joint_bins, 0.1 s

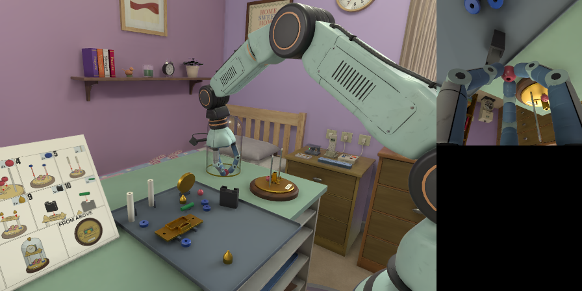R joints 11 46 73 -9 63 70, 573 -146 973, -12 -13 -98, 25 -96 10, 16, tips 0 -16 146, 13 8 145, -14 8 146. Torso joints 316. Base. Camera 11 486 1298, 66 -70 -27, -72 -69 3

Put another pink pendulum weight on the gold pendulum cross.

136 128 124 130 132 128 2 128 128 128 128 128 128 128 128 128 128 128 128 128
